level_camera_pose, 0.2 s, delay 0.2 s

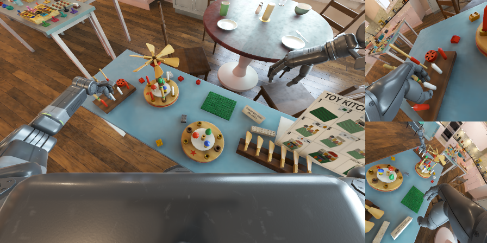R 380 374 375, 0 100 0, -91 0 42, 51, tips 15 14 124, 24 79 125, 6 80 125, -10 40 66, -21 39 60. L -441 633 515, 0 100 1, 22 0 -97, 25, tips 15 -27 124, 23 -67 125, 6 -67 125, -10 -40 66, -22 -39 60. Base. Head 0 62. Camera 705, 0 89 47, 100 0 0
R595593344500600500409500542051t500500500i500500500m500500500r500500500l500500500 L390658379500600501522500403025t500500500i500500500m500500500r500500500l500500500 B500500500 E500500

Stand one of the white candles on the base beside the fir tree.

Rr500500499 L390659379500600501522501403012t500492500i500505500m500507500
